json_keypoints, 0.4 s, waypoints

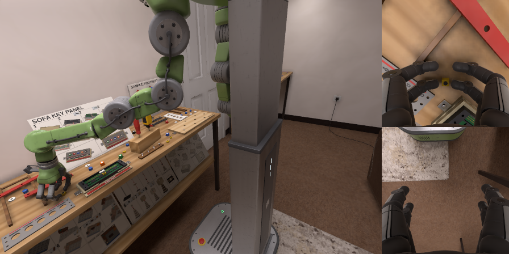R 68 -424 624, -1 0 -100, 100 -1 -1, 126, tips 18 -74 147, 18 74 147, -18 74 147, -18 -74 147. L 516 574 827, 14 12 -98, 66 -75 0, 21, tips 18 19 130, 18 -19 130, -18 -19 130, -18 18 130. Base. Camera -275 609 1330, 60 -68 -43, -78 -62 -9
{"right": {"points": [68.5, -423.6, 744.4, -5.3, -423.5, 624.8, 140.8, -424.4, 624.0], "thumb": [18.4, -73.9, 146.7], "index": [18.4, 73.7, 146.7], "middle": [-18.4, 73.7, 146.7], "ring": [-18.4, -73.7, 146.7]}, "left": {"points": [499.9, 559.9, 945.1, 530.0, 558.7, 827.1, 503.0, 589.7, 827.1], "thumb": [18.4, 18.5, 129.9], "index": [18.4, -18.7, 129.9], "middle": [-18.4, -18.5, 130.2], "ring": [-18.4, 18.1, 130.0]}, "base": [0.0, 0.0, 0.000]}

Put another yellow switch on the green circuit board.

{"right": {"points": [68.1, -423.8, 744.3, -5.5, -423.8, 624.6, 140.6, -424.6, 624.0], "index": [18.4, 73.6, 146.7], "middle": [-18.4, 73.6, 146.7], "ring": [-18.4, -73.6, 146.7]}, "left": {"points": [500.5, 559.8, 945.3, 528.0, 562.2, 827.4, 506.8, 586.5, 827.4], "thumb": [18.4, 14.1, 130.5], "index": [18.4, -14.1, 130.5], "middle": [-18.4, -14.0, 130.8], "ring": [-18.4, 13.6, 130.5]}, "base": [-0.2, -0.2, 0.000]}
